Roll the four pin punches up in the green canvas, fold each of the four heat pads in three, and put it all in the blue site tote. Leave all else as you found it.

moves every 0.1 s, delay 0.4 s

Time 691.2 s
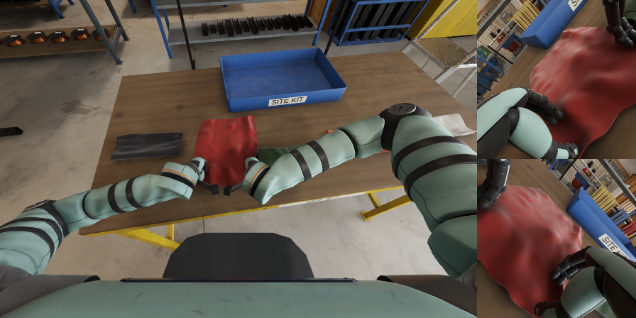C559 R508633315498600503500497600037t513515604i517564605m503564605e578566306 L470633315502600500500500400036t513485605i518436605m504436605e397599271 E500555

R501503499 L500501499
L501501499
L501502499m500499500
Rt500499500
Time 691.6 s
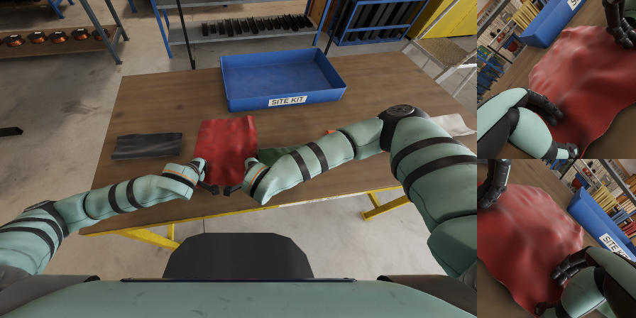C559 R508634315498600503500497600037t513515604i517564605m503564605e577567306 L470634315502600500500500400036t513485605i518436605m504436605e397599270 E500555

hold
R500503500t500498501 L500502500
hold
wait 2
R501503499500500500500
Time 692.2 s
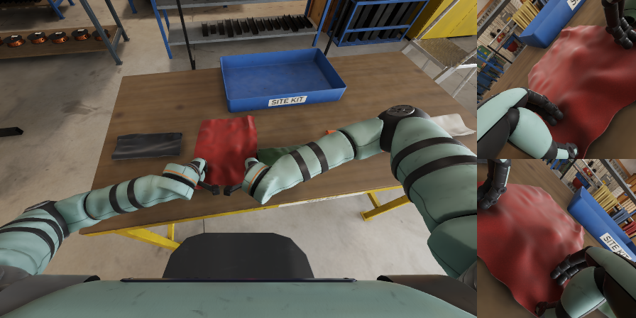C559 R508635315498600502500498600037t513515604i517564605m503564605e578567307 L470635315502600500500500400036t512485604i518436605m503436605e398599271 E500555

R501503499499500500500
L500502499500500500500
Rt500497500
hold
R501502499t501497500 Lm500498501
hold
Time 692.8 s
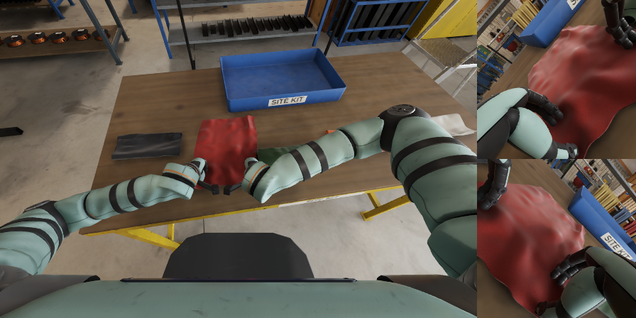C559 R508635315498600501500499600036t512516605i517564605m503564605e578566307 L470635315502600500500500400036t513485604i518436605m503436605e397599271 E500555

hold
R501502499500500499500
R501502500499500499500t500497501m500500501
R500503500499500500500
Rt500497501
R501503498
hold
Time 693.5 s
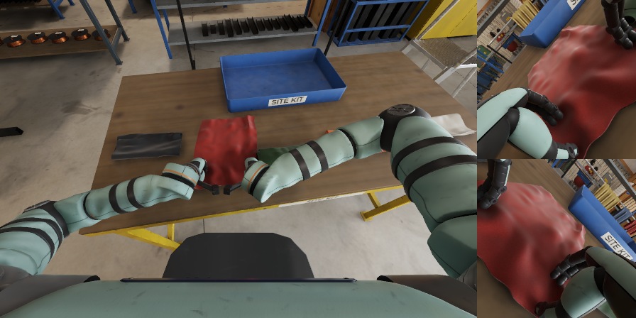C559 R508635315498600500500500600036t513515604i517564605m504564605e578566307 L470634315502600500500500400036t513485604i518436605m504436605e397599271 E500555

Rt500497500 Lt501501500
R501502499
hold
Rm500501501
Rm500502501 Lm499497501
hold
R501503498 L500503499502500500500
Rt500499499
L500502499m500498501
R501502499m499502501 Lt500501501
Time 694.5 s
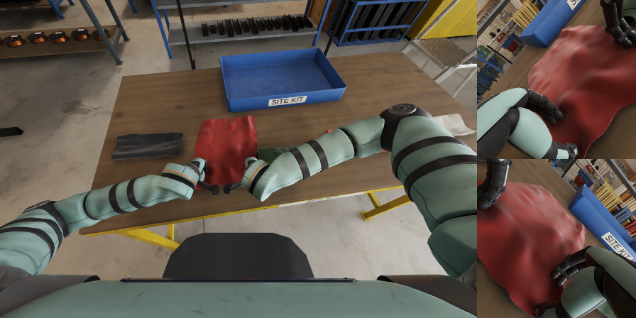C559 R508634316498600500500500600038t513513605i517564605m504563605e578566307 L470635315502600500500500400036t513485604i518436605m504436605e397599271 E500555

Rt500499500
Lm501499501
R501503499t500501501 L501503499
hold
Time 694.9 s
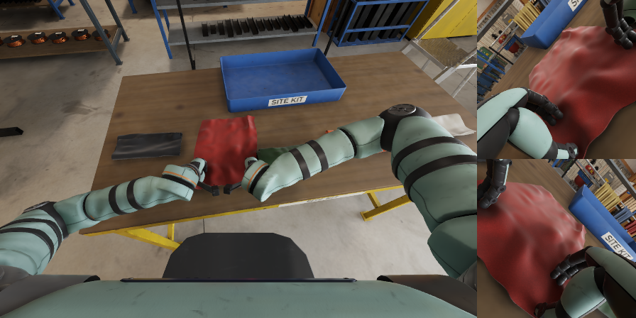C559 R508635316498600500500500600038t513513604i517564605m504564605e578566307 L470634315502600502500502400037t513485604i518436605m503435606e397599271 E500555

Rt500502501
Lt500502500
Lm500500499
hold
Rt500506499i500494500m500495500 Lt500495500i500505500m500507499
R501502499t500512499i500489500m500489500 L500502499t500489500i500511500m500512500
Rt500513500i500488500m500488500 Li500512500m500512500
Rt500512500i500489500m500488500 L500501500t501497500i500512500m500512500
Rt500509500i500494500m500495500 Lt501494499i500503499m500501499
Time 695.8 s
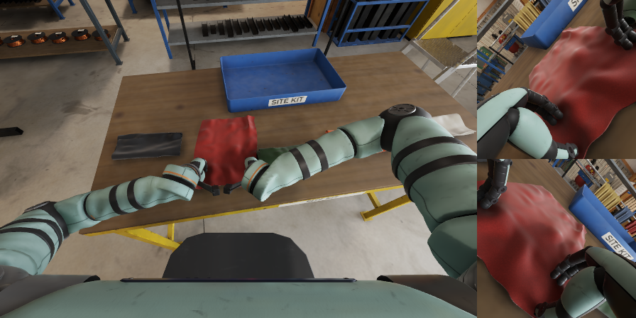C559 R508635316498600500500500600038t512514605i517564605m503564605e578566307 L470634315502600502500502400037t512485604i518436605m504435605e397599271 E500555

Rt501506500i500495500m500495500 L500502500t501489497i499505498m500502499
R501502500t501503499i500497499m500499500 Lt502483496i499507497m500502498
Rt501509497i500493498m501496499
Rt502514495i500490496m501494498 Lt501491498
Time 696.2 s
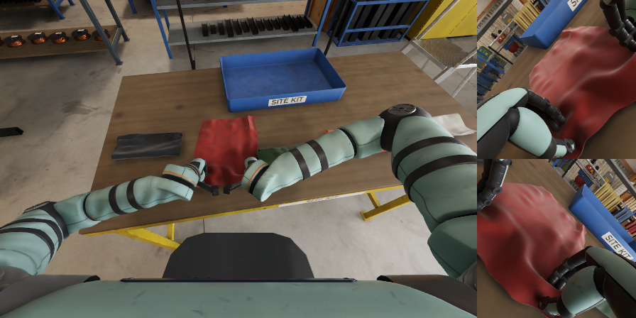C559 R508634315498600500500500600017t512523605i517553606m503553605e578566307 L470634315502600501500501400019t512479605i518447606m504447605e397599271 E500555

Rt502516495i499490497 L500501499i500503499m500502500
hold
Lt501495498i500504499m500502500
L500502499m500503500
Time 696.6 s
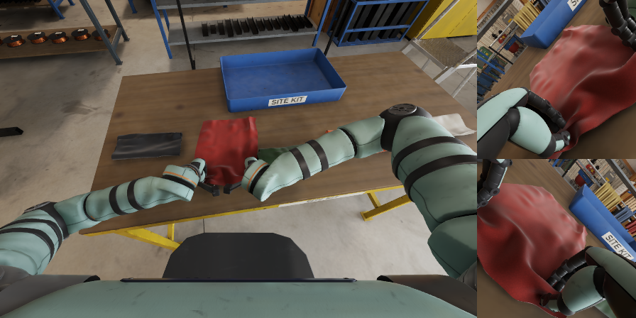C559 R508634315498600499500501600010t512527605i518549605m503550605e578566307 L470635315502600502500502400002t513467602i517454603m504450604e397599270 E500555

Rt502509497 Lt500494498
R501502499t502507498i500495498
Rt502506498i500496498m500498499 Li500505499
Rt502505499i500496499
Rt502504499i500497499m500499500
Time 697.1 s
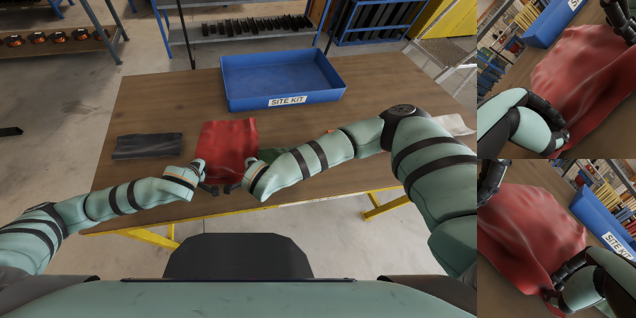C559 R508635315498600500500500600000t511533603i517545605m504547604e578566307 L470635315502600502500502400001t514467602i517454603m504452604e397599270 E500555

Lt500493498m500503500
Rt502503499 Lm500503499
Rt502502499i500498499
Rt502502500 Lt500492497i499506498
L501502499
Rt502504499i500497499
hold
Rt502503499
Rt501502500i500498500
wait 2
R500503499t502506498i500495498m500498499 Lt501492498i500505499
Rt502509497i500494497m500497499 Lt501493498
hold
Ri499494498 L500502499
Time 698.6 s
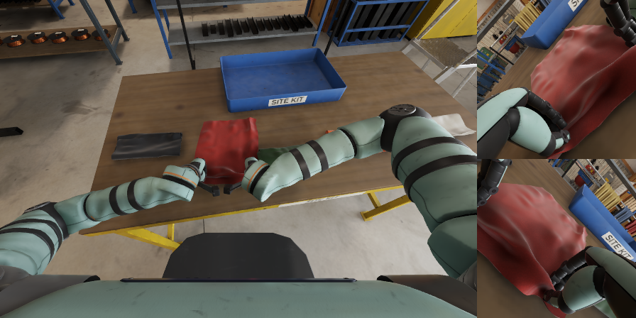C559 R508635315498600500500500600001t512532604i518545605m504547605e578566307 L470635315502600502500502400001t513468603i517454604m503453604e397599270 E500555

Rm500497499
Lm500502500
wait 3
R501500499 L500499499m500502499
R501497499 L500496498
R501493499 L500493499
R500490499 L500490499
R500489499 L501489499
R501488500 L501489500
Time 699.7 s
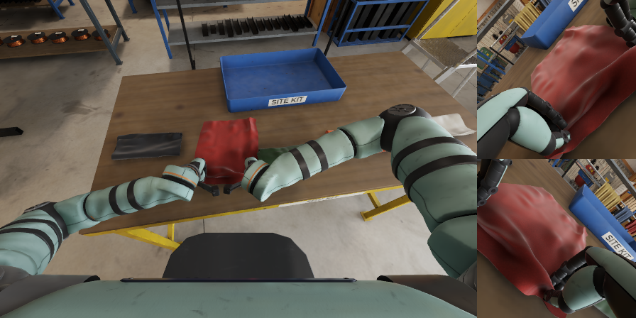C559 R508635315498600500500500600000t511532604i517544605m504546605e578566307 L470634315502600502500502400001t513468603i517455604m503454605e397599270 E500555

R501492500 L501492500
hold
hold
hold
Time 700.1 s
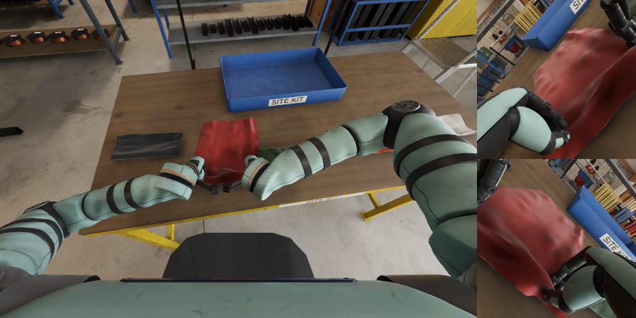C559 R508631315498600500500500600000t511532604i517544605m504546605e578564307 L470631315502600502500502400000t513468603i517455605m503454604e398599270 E500555

R500495501498500500500 L499495501499500500500
R500490503497500501500 L499490504496500500500
R500487505495500501500 L500487506494500500500
R501486508493500501500 L500486508492501500500
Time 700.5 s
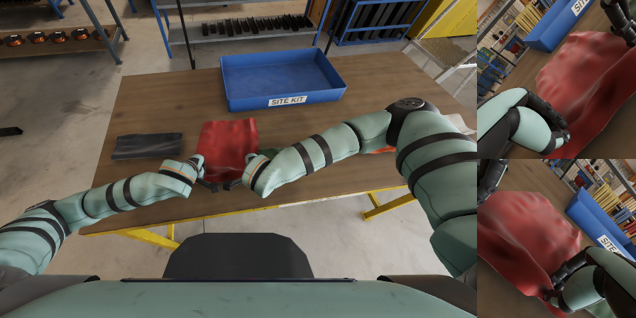C559 R508630315498600500500500600000t511532604i517544605m504546605e578563307 L470629315502600502500502400000t513468603i517455605m503454604e398599271 E500555

R501487510493500501500 L499488510492501500500
R500490511493500501500 L499490511492500499500
R500492513492500500500 L500491512492500499500
R500493514492500500500 L500493514492500500500
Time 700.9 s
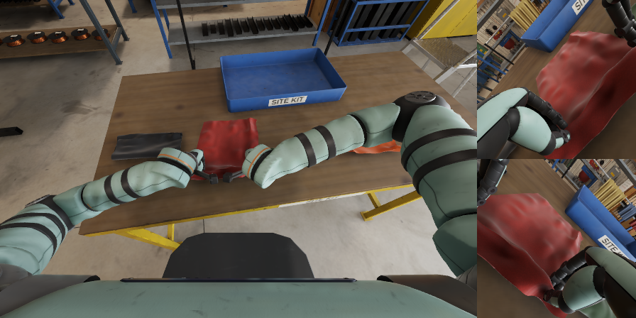C559 R508626317497600493500507600000t511532604i517544605m504546605e580560307 L470626317503600495500495400000t513468603i517455605m503454604e399598274 E500555

R500494515492500501500 L500495514491500500500
R500496515492499500500 L501496514492500500500
R501499514492499500500 L501498514492501500500
R501500513492500500500 L500500513492501500500
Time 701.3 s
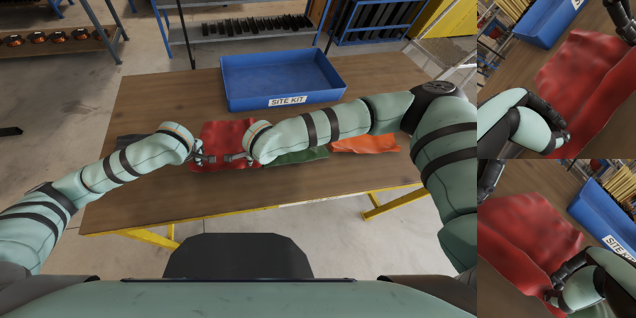C559 R508622323497598481500519598000t511532604i517544605m504546605e582555308 L470622322503598482499482402000t513468603i517455605m503455604e400594280 E500555

R501502512492500500500 L500502512492500500500
R500503512492500500500 L500503511492500500500
R500504511492500500500 L500503511492500500500
R500504511492500500500 L500504511492500500500
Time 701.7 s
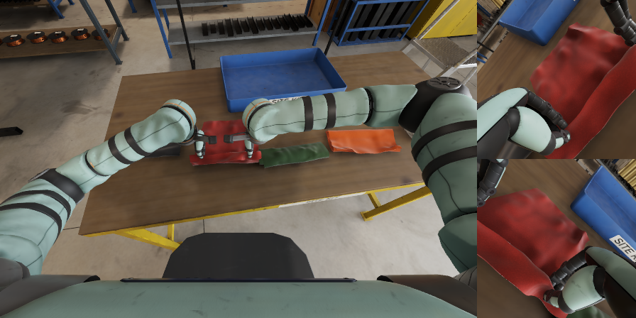C559 R508621329497595469499531595000t511532604i517544605m504546605e582554308 L470621328503595469498469405000t513468603i517455605m503455604e403590286 E500555

R500505512492500500500 L500505511493500500500
R500507512492499501500 L500507511492500500500
R501509512492499501500 L500508511492501500500
R501509511492500500500 L501509510493501500500
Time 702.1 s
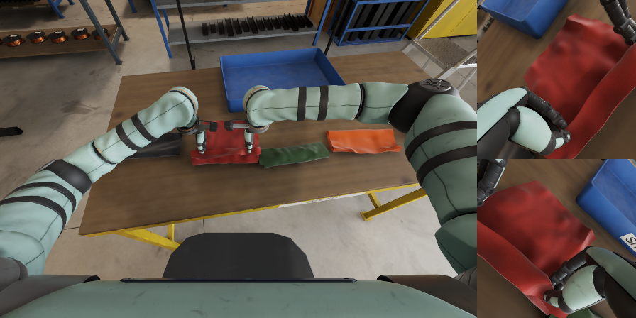C559 R508623334497590456499544590000t511532604i517544605m504546605e579555308 L470623334503590457498457410000t513468603i517455605m503455604e406587290 E500555

R500508510494500500500 L500508509494500500500
R500508508496500500500 L500508507495500500500
R500506505497500500500 L500506504497500500500
R500503502498500500500 L501503502498500500500
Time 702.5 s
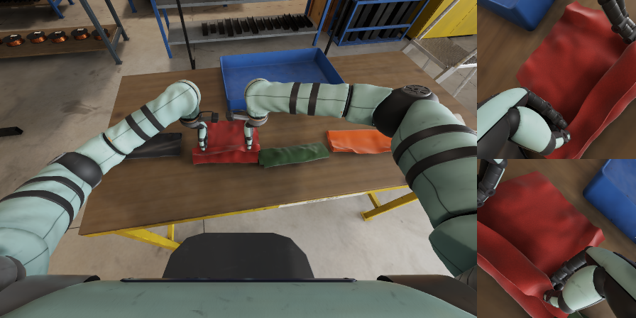C559 R508627340497583445498555583000t511532604i517544605m504546605e575558309 L470627339502584445498445416000t513468603i517455605m503455604e411586293 E500555

R501501501
L500499499
hold
hold
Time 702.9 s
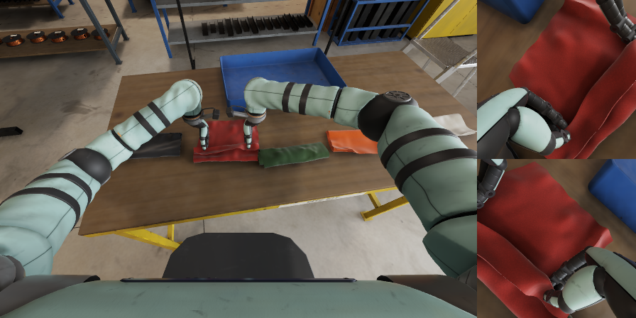C559 R508630343497579439498561579000t511532604i517544605m504546605e569561309 L470630341503579439497439421000t513468603i517455605m503455604e416586295 E500555

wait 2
Rt502503499i500500499m500502500 Lt500499500i500499500m500497501
Rt501491501i500511501m500511501 L500498499t500510501i501489501m500488501
Rt501483501i500519501m500515501 Lt499517501i501482501m500482501
Rt501482500i500518500m500515500 Lt499517501i501483500
R500498499t500488500 Li500489500
